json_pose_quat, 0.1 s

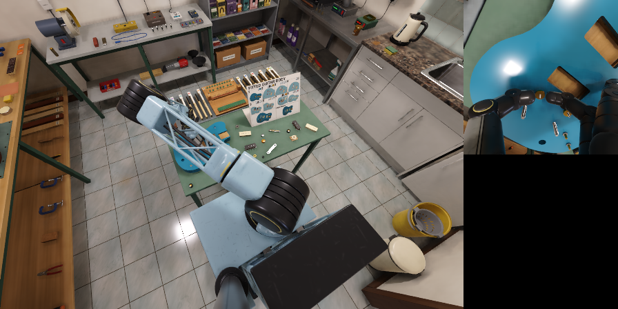R 743 66 51, -3 -1 -100, -84 -54 3, 17, tips 0 -22 157, 30 121 160, 0 19 160, -30 121 161. Camera -2 172 1118, 43 -23 -87, -48 -88 0
{"arm": {"position": [0.743, 0.066, 0.051], "rotation": [0.013, 0.879, -0.477, -0.010], "gripper": 0.017, "thumb": [0.000, -0.022, 0.157], "index": [0.030, 0.121, 0.160], "middle": [0.000, 0.019, 0.160], "ring": [-0.030, 0.121, 0.161]}}

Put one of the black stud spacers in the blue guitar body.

{"arm": {"position": [0.739, 0.063, 0.064], "rotation": [0.013, 0.888, -0.460, -0.010], "index": [0.030, 0.125, 0.156], "ring": [-0.030, 0.126, 0.156]}}
